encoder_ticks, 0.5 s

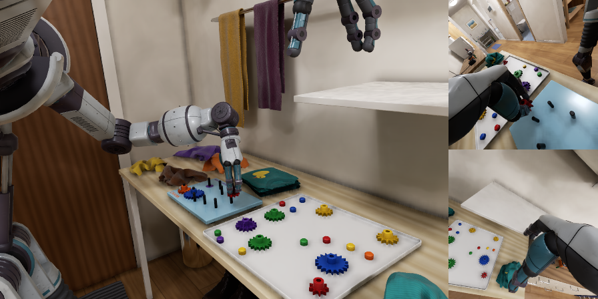R joints 127 78 -92 124 80 -80 48, 566 -352 525, 0 0 -100, 100 0 0, 119, tips 21 -14 152, 30 130 154, 6 130 155. L joints 44 40 -40 103 84 -82 -61, 561 135 97, 1 -2 -100, 19 98 -2, 12, tips 22 -41 153, 34 -73 155, 9 -74 154. Torso joints 547. Camera 165 -845 518, 35 90 -26, 92 -38 -8
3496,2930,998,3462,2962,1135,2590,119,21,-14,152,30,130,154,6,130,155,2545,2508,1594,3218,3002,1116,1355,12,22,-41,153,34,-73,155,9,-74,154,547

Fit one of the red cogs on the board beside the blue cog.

3496,2930,998,3461,2962,1134,2590,119,21,-14,152,30,130,154,6,130,155,2442,2657,1654,3313,3103,1106,1237,0,23,-51,150,33,-68,153,9,-70,152,548
